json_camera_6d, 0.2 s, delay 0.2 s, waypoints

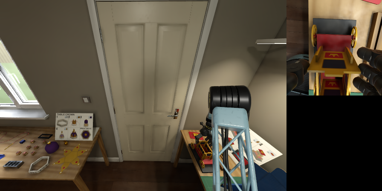R 551 424 876, 1 88 47, 100 -2 1, 85, tips 0 -56 176, 30 48 178, 0 53 178, -30 47 178. Base. Camera 941, 0 -88 -47
{"arm": {"position": [0.551, 0.424, 0.876], "rotation": [-0.018, -0.466, 0.885, 1.000, -0.017, 0.011], "gripper": 0.085, "thumb": [0.000, -0.056, 0.176], "index": [0.030, 0.048, 0.178], "middle": [0.000, 0.053, 0.178], "ring": [-0.030, 0.047, 0.178]}, "base": [0.000, 0.000, 0.000]}

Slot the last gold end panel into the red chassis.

{"arm": {"position": [0.551, 0.437, 0.883], "rotation": [-0.018, -0.469, 0.883, 1.000, -0.019, 0.011], "gripper": 0.070, "thumb": [0.000, -0.053, 0.175], "index": [0.030, 0.046, 0.178], "middle": [0.000, 0.049, 0.179], "ring": [-0.030, 0.047, 0.178]}, "base": [0.000, 0.000, 0.000]}
